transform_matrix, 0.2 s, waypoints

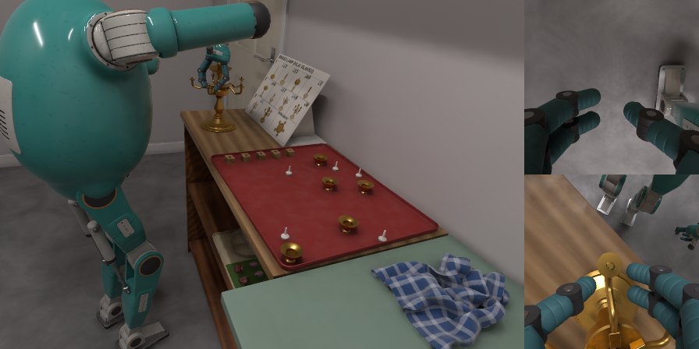R 403 -22 1003, -28 0 -96, -45 88 13, 26, tips 0 -22 146, 12 21 147, -12 21 147. L 131 329 427, 1 0 -100, 0 -100 0, 20, tips 0 19 146, 12 -18 147, -12 -18 147. Base. Camera -337 -1010 1314, 64 60 -48, 71 -70 8
right matrix: -0.847 -0.454 -0.277 0.403 -0.474 0.881 0.003 -0.022 0.243 0.134 -0.961 1.003; gripper: 0.026; thumb: 0.000 -0.022 0.146; index: 0.012 0.021 0.147; middle: -0.012 0.021 0.147
left matrix: 1.000 0.001 0.012 0.131 0.001 -1.000 0.003 0.329 0.012 -0.003 -1.000 0.427; gripper: 0.020; thumb: 0.000 0.019 0.146; index: 0.012 -0.018 0.147; middle: -0.012 -0.018 0.147
base: 0.000 0.000 0.000

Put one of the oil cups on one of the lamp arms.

right matrix: -0.847 -0.454 -0.277 0.403 -0.474 0.881 0.003 -0.022 0.243 0.134 -0.961 1.043; gripper: 0.027; middle: -0.012 0.022 0.147
left matrix: 1.000 0.000 0.000 0.129 0.000 -1.000 0.000 0.329 0.000 0.000 -1.000 0.427; thumb: 0.000 0.019 0.145
